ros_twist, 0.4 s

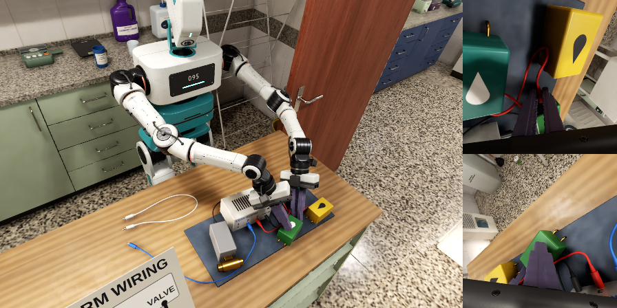R 745 -7 75, 50 28 -82, -56 -61 -56, 0. L 725 73 34, 49 -33 -81, 86 30 40, 11. Base. Camera 1045 -551 919, -55 48 -68, 60 80 8

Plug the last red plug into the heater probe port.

right_twist: {linear: {x: 0.012, y: -0.008, z: 0.065}, angular: {x: 0.02, y: -0.08, z: -0.01}}
right_gripper: {position: 0.000}
left_twist: {linear: {x: 0.001, y: 0.017, z: -0.005}, angular: {x: 0.03, y: 0.01, z: 0.01}}
left_gripper: {position: 0.000}
cmd_vel: {linear: {x: 0.000, y: 0.001}, angular: {z: 0.002}}
